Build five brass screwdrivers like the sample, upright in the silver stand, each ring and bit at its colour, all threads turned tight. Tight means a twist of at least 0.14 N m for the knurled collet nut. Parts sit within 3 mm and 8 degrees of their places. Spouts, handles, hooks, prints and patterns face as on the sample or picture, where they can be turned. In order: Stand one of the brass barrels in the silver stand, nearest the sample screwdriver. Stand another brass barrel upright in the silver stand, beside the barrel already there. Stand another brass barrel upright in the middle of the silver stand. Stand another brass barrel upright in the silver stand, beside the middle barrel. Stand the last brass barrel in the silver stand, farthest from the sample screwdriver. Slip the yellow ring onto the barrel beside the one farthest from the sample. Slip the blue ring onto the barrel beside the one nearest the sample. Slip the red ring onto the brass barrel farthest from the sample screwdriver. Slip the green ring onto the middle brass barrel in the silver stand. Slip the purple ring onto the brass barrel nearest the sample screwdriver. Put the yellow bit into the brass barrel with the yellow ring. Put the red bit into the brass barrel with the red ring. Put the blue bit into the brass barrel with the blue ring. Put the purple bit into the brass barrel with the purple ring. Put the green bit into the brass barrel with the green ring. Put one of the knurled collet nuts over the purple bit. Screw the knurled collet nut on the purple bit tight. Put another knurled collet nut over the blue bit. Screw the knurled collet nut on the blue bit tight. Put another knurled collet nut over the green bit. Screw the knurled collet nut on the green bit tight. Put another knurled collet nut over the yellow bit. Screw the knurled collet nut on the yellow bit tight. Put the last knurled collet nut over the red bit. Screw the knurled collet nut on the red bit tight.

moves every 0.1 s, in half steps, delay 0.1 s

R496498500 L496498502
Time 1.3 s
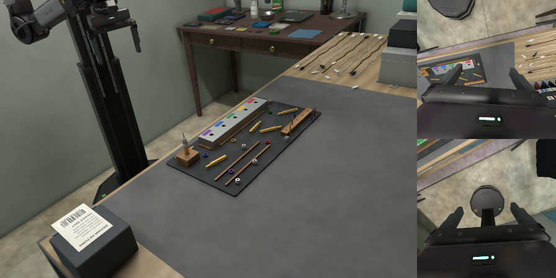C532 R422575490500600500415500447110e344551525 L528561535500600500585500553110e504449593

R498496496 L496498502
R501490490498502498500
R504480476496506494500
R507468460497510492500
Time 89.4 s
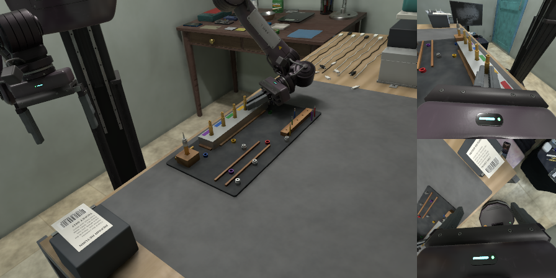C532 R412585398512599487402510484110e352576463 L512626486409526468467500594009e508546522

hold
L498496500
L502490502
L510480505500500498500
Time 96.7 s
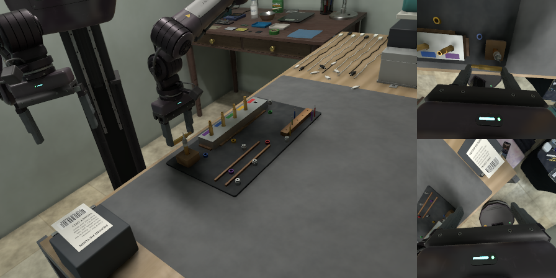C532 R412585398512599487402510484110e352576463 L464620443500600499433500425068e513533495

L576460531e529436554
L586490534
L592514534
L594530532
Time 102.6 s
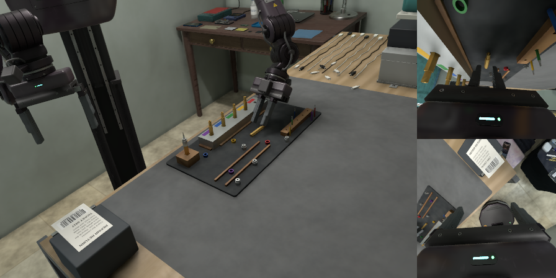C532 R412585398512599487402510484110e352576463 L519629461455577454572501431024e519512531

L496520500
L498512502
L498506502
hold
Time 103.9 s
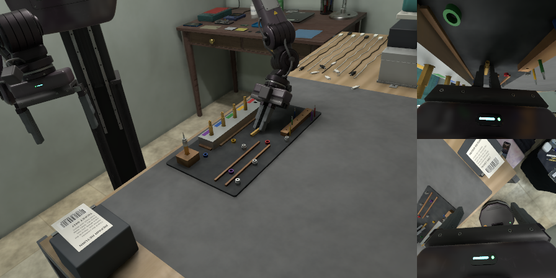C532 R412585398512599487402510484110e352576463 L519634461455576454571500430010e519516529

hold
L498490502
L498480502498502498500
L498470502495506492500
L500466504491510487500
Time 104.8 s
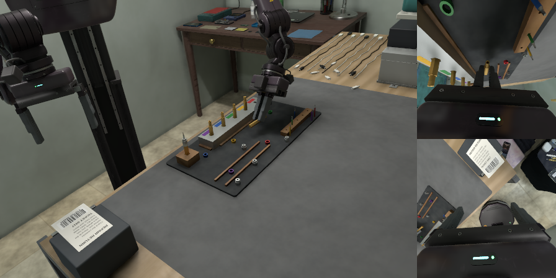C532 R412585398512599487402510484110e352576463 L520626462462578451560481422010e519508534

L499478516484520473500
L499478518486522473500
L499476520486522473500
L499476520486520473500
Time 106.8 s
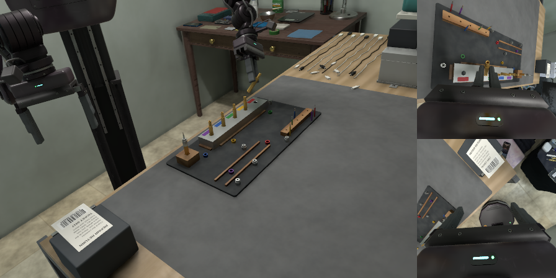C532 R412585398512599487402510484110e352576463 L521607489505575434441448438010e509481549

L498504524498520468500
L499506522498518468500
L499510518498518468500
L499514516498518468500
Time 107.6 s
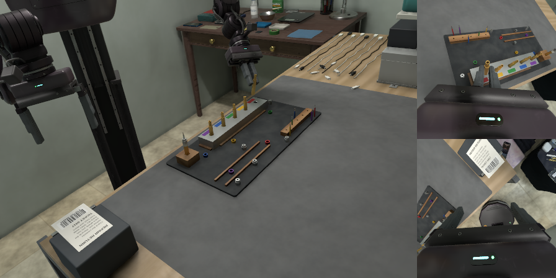C532 R412585398512599487402510484110e352576463 L521613496521567429409485460010e514491545

L498520504501510478500
L498514504501508486500
hold
L498500502500500498500
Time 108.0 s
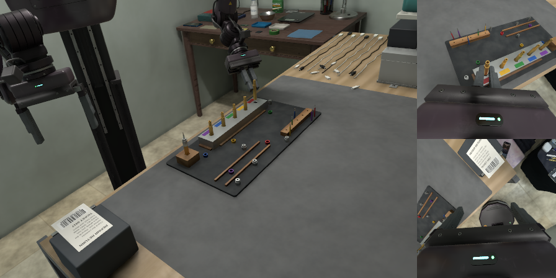C532 R412585398512599487402510484110e352576463 L521618497525564428405499467010e516500541

hold
hold
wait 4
L498502500
L500504500
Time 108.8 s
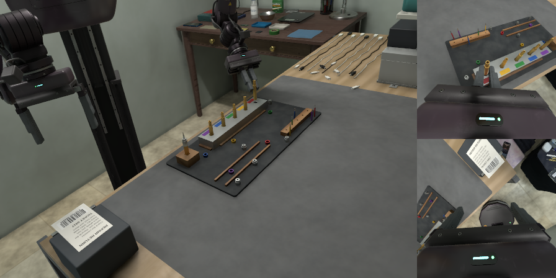C532 R412585398512599487402510484110e352576463 L522618497525564428406500467010e517501541

L498506500
L498508502
L498510502
L498510502
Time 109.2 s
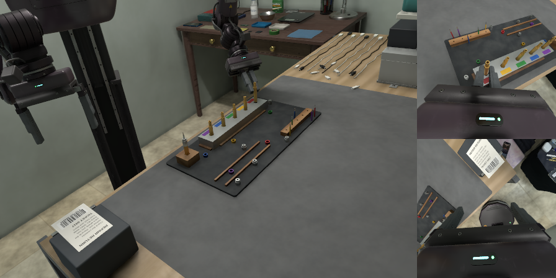C532 R412585398512599487402510484110e352576463 L522620497525564428406500467010e517503540

L496508502
L498510502
L498510502502500498500
L498508502
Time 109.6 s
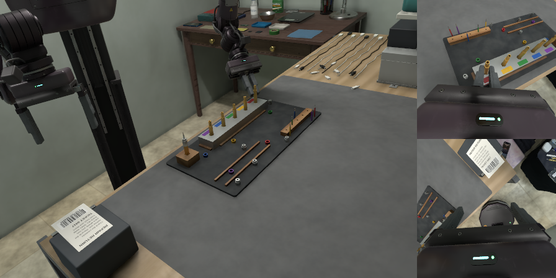C532 R412585398512599487402510484110e352576463 L522622497525564428406500467010e517505539

L498508502
L498508502
L498508502
L498506502
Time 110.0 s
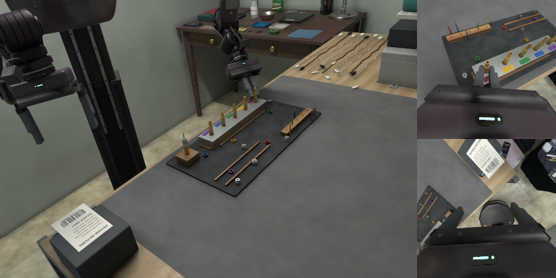C532 R412585398512599487402510484110e352576463 L522625497525565428406500467010e518508538

L498502502500500500500
hold
hold
L498498502500500500510
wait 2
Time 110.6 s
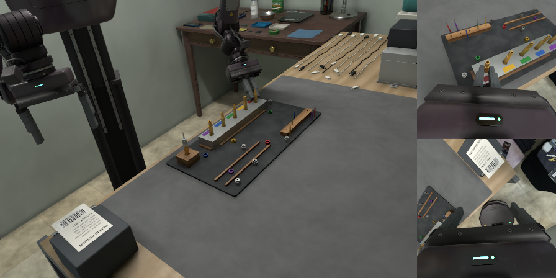C532 R412585398512599487402510484110e352576463 L522625497525565428406500467010e518509538

hold
hold
hold
L498492502
L496484506
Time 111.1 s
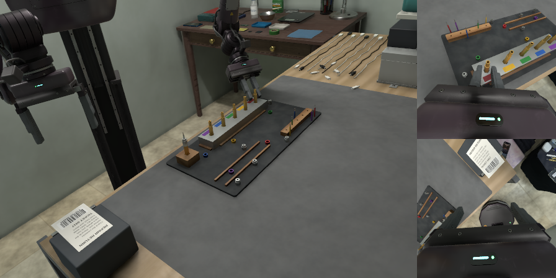C532 R412585398512599487402510484110e352576463 L522625497525565428406500467020e518509538

L493470512502500502500
L491452513504498504500
L490442503509494509500
L485442487517490515500
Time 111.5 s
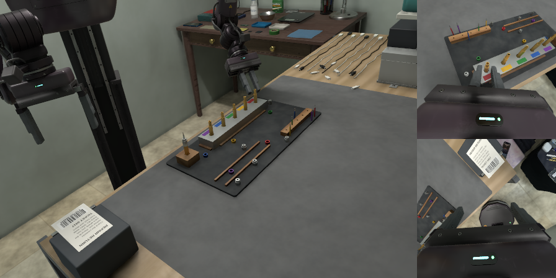C532 R412585398512599487402510484110e352576463 L521619499525566429406499466020e517501541

L480454467521488519504
L475472448523488521500
L470492436525486522500
L467510428527486520500
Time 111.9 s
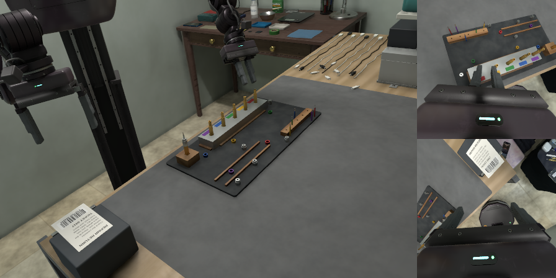C532 R412585398512599487402510484110e352576463 L517609492521579442410492458020e510481547

L465524420527486520500
L463532419527486518500
L465536420527484516500
L465542422527484516500
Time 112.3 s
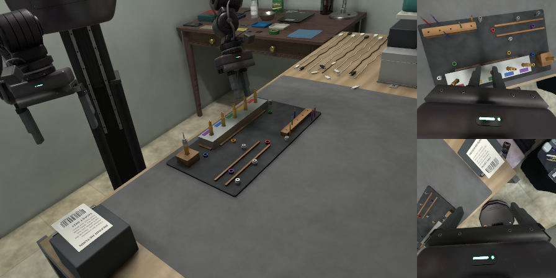C532 R412585398512599487402510484110e352576463 L510614474513591461417489446024e514489544

L467544426527482514500
L468542434527482514500
L473538448527482514500
L478532465527484512500
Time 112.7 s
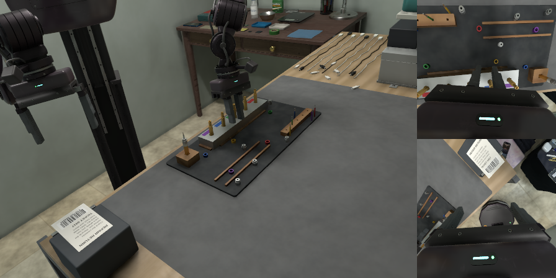C532 R412585398512599487402510484110e352576463 L503624457507598481426492433024e520513529

L483522479524486508500
L491512491518490505500
L494504500510494503500
hold
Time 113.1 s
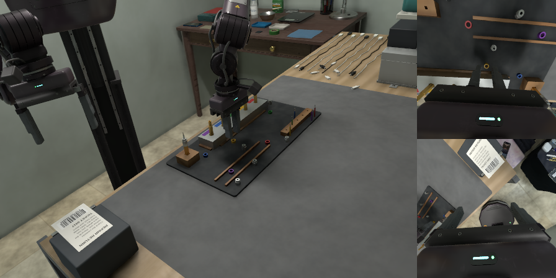C532 R412585398512599487402510484110e352576463 L500629450501600498434499425024e519525515

hold
hold
hold
hold
L498506502
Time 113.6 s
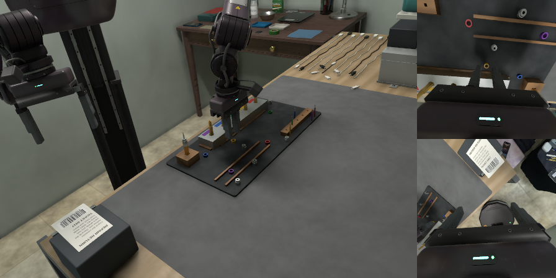C532 R412585398512599487402510484110e352576463 L500629451500600500435500424024e519526514

L498512504
L498518504
L498522502500502502500
L496518500
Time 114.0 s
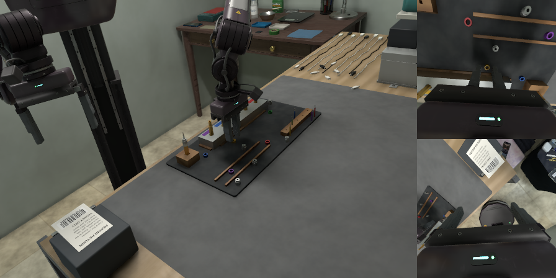C532 R412585398512599487402510484110e352576463 L500633451500600500434500425024e518527514

L498512502
L498506502
hold
hold
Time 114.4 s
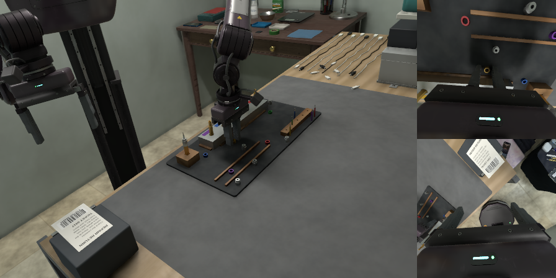C532 R412585398512599487402510484110e352576463 L500636451499600500434500425024e518529513

L498498502500500498476
hold
hold
hold
hold
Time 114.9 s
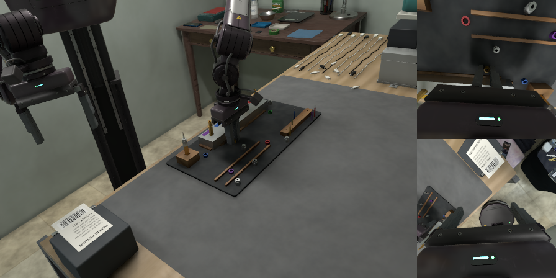C532 R412585398512599487402510484110e352576463 L500636451500600500434500425012e518529513

hold
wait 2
L498492502498500500500
L500482504494504498500
L503470512486510495500
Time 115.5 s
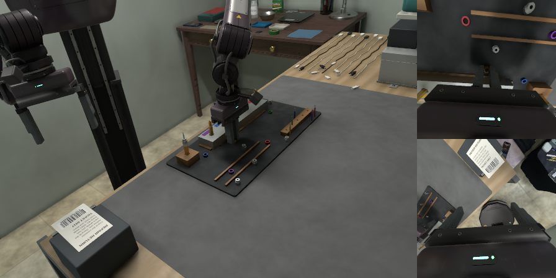C532 R412585398512599487402510484110e352576463 L500635451500600499434499425012e518528513

L507460522480516493500
L512448539477518488500
L514438557475520488500
L516434567475522486500
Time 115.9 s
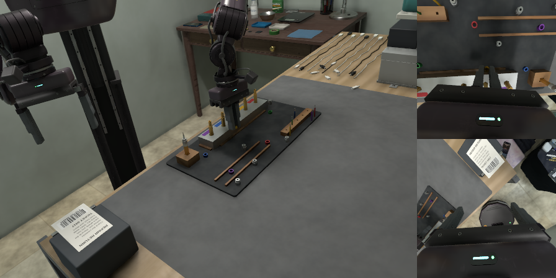C532 R412585398512599487402510484110e352576463 L502625457506598483425494434012e520517525

L515434573475520486500
L517438577475520486500
L519444577475520484500e455390553
L519460573475518482500
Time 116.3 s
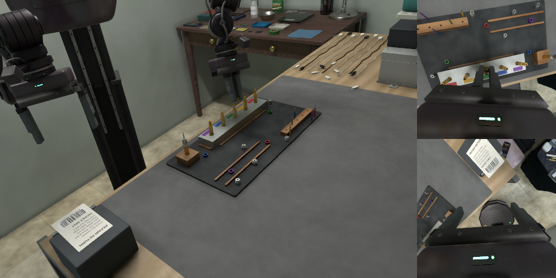C532 R412585398512599487402510484110e352576463 L506611474512593464414491449012e515490543

L520480565473518480500
L517506551475518478500
L514528537477516479500
L509534523483512485500
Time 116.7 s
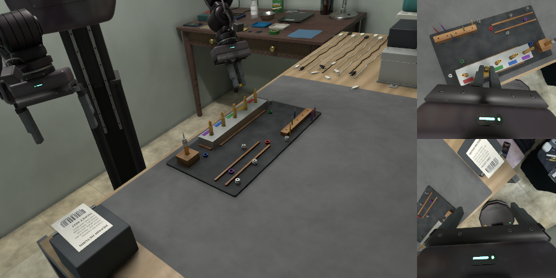C532 R412585398512599487402510484110e352576463 L510609487519582446407496462012e510480546

L503526510489508489500
L498512502494504494500
L496502500
hold
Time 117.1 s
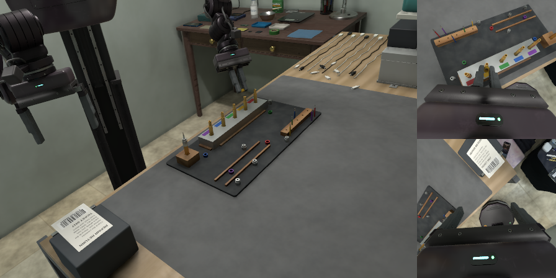C532 R412585398512599487402510484110e352576463 L511614489521577439405500468012e514489544

hold
hold
hold
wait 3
L498500498
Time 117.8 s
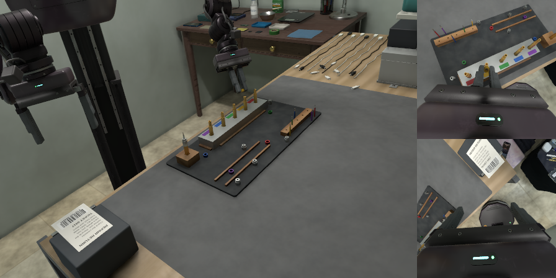C532 R412585398512599487402510484110e352576463 L511614489521577439405500467012e514489544

L500502494
L503504490
L503504490
L503504492
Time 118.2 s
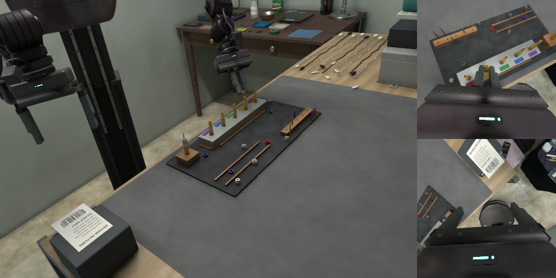C532 R412585398512599487402510484110e352576463 L512615487521577439405500467012e514490543

L500504494
L500506496
L500504498
L498504500
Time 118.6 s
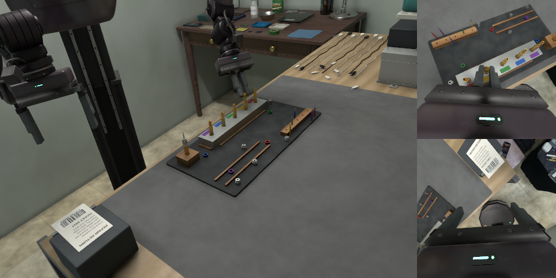C532 R412585398512599487402510484110e352576463 L513617486521577439405500467012e515492543

hold
L498504502504500500500
L498504498510500505500
L500504498518500507500
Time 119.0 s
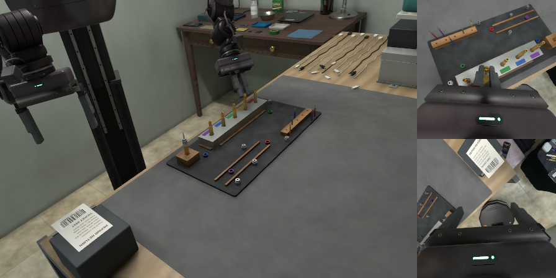C532 R412585398512599487402510484110e352576463 L512617486521578440406500467012e515492543

L500506496522500507500
L503506492522500505500
L503506490522500507500
L503506490523500510500
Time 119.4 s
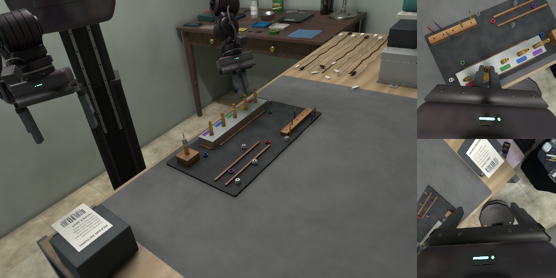C532 R412585399512598487402510484110e352576463 L513617485516587453406500467011e513487545

L503506490527500510500
L503508490531500510500
L503508492533500510500
L498500500486500495500
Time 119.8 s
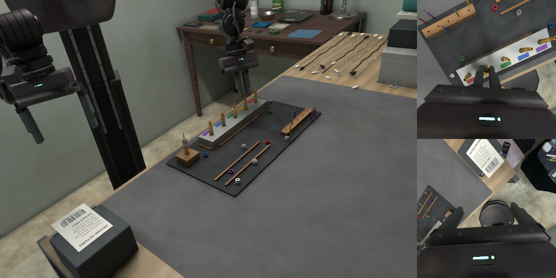C532 R412585399512598487402510484110e352576463 L513617485508596475406499467011e513487545

hold
hold
L498494498
hold
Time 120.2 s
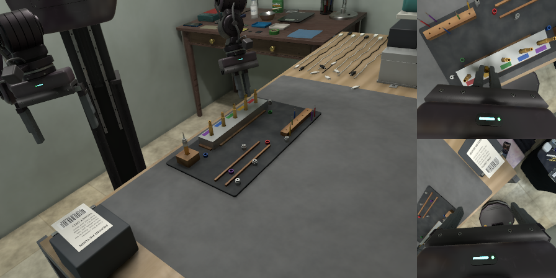C532 R412585398512599487402510484110e352576463 L513618485511593466405499467011e513486545

hold
L498492500496500500500
L498488500492500497500
L496490506484500495500
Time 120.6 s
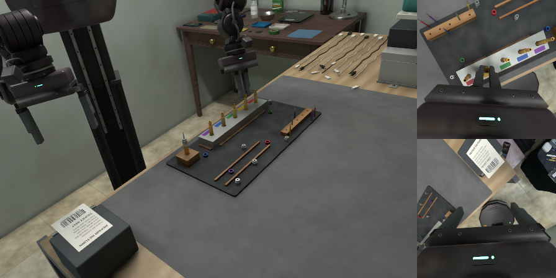C532 R412585398512599487402510484110e352576463 L513616485511593464405499467011e513485545

L493494514477500490500
L493492516473500488500
L493492516471500488500
L495494514473500490500
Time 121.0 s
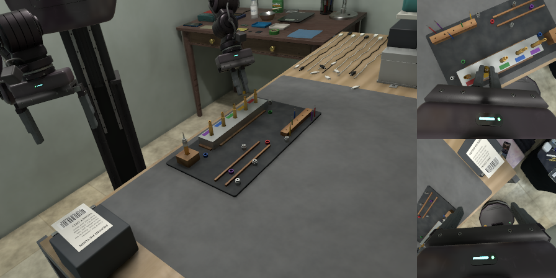C532 R412585398512599487402510484110e352576463 L512615487517584449405500468011e512485545

L497494510478498493500
R498500500 L498496506488498495500
hold
hold
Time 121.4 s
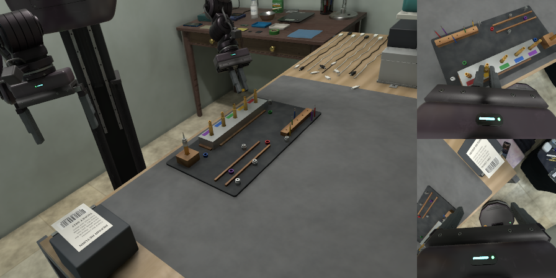C532 R412585398512599487402510484110e352576463 L512614489521576439406500467011e514489543

hold
hold
hold
L498498500
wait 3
L498500498
L500502494
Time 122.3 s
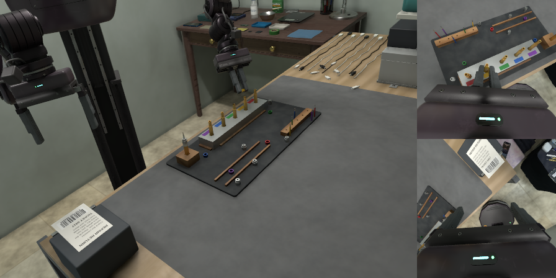C532 R412585398512599487402510484110e352576463 L512614489521576439406500467011e514489543

L501504490
L501504490
L501504492
L498504494
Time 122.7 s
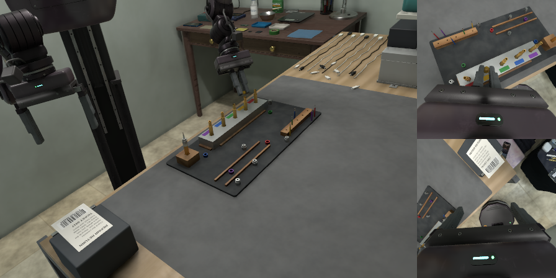C532 R412585398512599487402510484110e352576463 L512615486521576439406500467011e515491543

L498506496
L498506500
L498504500
L498502500502500500500
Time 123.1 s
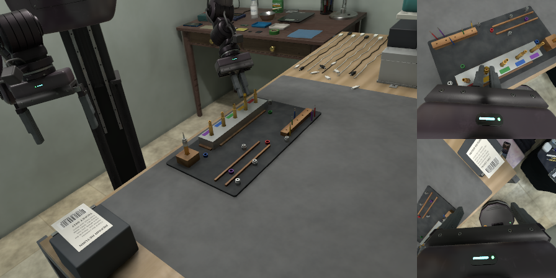C532 R412585398512599487402510484110e352576463 L512617485521576439406500467011e515492543

L498502500506500500500
L498500498510500503500
L498500494516500507500
L500498494518500507500
